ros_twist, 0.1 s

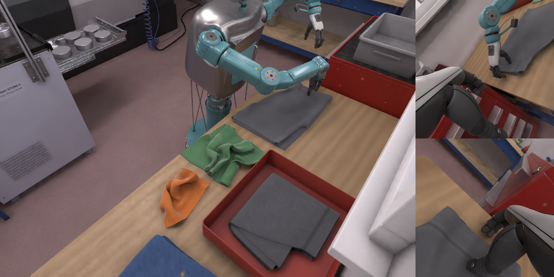R 501 157 17, -1 -5 -100, 6 100 -5, 58, tips 15 11 124, 21 83 125, 4 83 125. L 372 332 182, 0 0 -100, -86 52 0, 83, tips 15 3 125, 21 -96 126, 4 -96 125. Base. Camera 748 -1087 867, -41 54 -74, 79 61 0

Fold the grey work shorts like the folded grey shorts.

right_twist: {linear: {x: 0.000, y: 0.000, z: 0.000}, angular: {x: 0.00, y: 0.00, z: 0.00}}
right_gripper: {position: 0.057}
right_thumb: {thumb_x: 0.000, thumb_y: 0.000, thumb_z: 0.000}
right_index: {index_x: 0.000, index_y: 0.000, index_z: 0.000}
right_middle: {middle_x: 0.000, middle_y: 0.000, middle_z: 0.000}
left_twist: {linear: {x: 0.000, y: 0.000, z: 0.000}, angular: {x: 0.00, y: 0.00, z: 0.00}}
left_gripper: {position: 0.083}
left_thumb: {thumb_x: 0.000, thumb_y: 0.000, thumb_z: 0.000}
left_index: {index_x: 0.000, index_y: 0.000, index_z: 0.000}
left_middle: {middle_x: 0.000, middle_y: 0.000, middle_z: 0.000}
cmd_vel: {linear: {x: 0.000, y: 0.000}, angular: {z: 0.00}}
